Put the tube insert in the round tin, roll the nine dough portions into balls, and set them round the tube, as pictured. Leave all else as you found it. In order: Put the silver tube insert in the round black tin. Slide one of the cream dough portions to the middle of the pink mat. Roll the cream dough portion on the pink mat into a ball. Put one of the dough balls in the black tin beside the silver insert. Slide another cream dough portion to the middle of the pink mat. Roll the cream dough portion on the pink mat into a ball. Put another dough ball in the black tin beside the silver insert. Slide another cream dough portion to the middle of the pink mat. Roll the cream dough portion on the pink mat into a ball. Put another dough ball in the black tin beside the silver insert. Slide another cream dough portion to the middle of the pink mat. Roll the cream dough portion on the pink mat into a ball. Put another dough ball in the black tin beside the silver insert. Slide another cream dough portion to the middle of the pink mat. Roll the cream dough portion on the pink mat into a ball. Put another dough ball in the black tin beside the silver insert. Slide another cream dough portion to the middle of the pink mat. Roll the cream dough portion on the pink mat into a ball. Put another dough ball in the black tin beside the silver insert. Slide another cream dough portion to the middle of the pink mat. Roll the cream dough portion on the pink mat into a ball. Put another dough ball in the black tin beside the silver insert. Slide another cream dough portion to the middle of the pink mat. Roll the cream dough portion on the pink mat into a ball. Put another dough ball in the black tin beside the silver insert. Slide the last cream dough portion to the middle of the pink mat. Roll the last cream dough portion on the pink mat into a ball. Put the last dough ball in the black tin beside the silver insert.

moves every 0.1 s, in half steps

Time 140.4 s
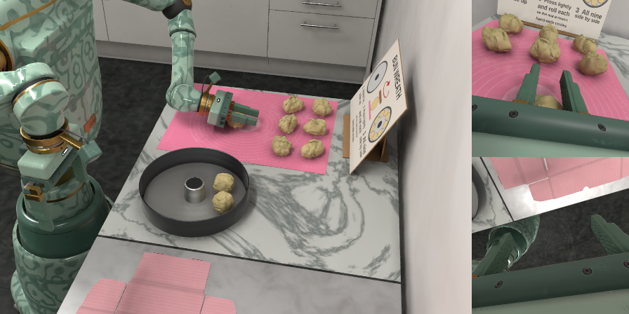C540 R426666421501600500475500403110e354605412 L512731571597521484484500401030e453679639

L449490452
L420490459
L404490490e472526505
L404490526e463510530
L427496564e462488553
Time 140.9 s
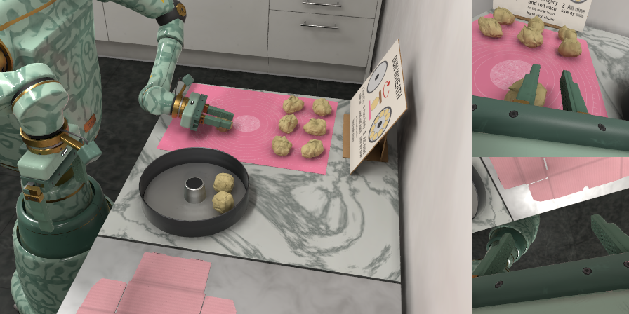C540 R426667421501600500475500403110e354605412 L495729565596521484484500401030e447685639

L458502589
L507502590
L551500578
L583502551
L596508515
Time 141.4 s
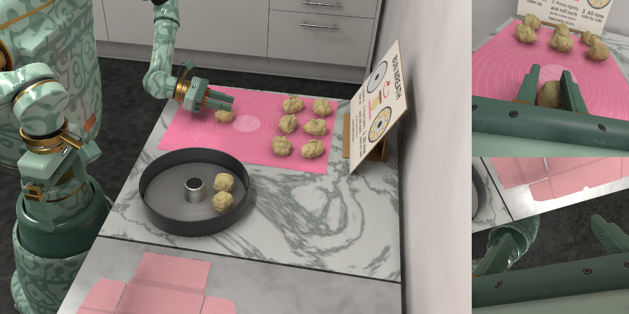C540 R426666421501600500475500403110e354605412 L497729586597521484484499401030e444674652

L592510474e542500463
L575510441e548516444
L538506416e536530435
L494500406e523538436
L449494422
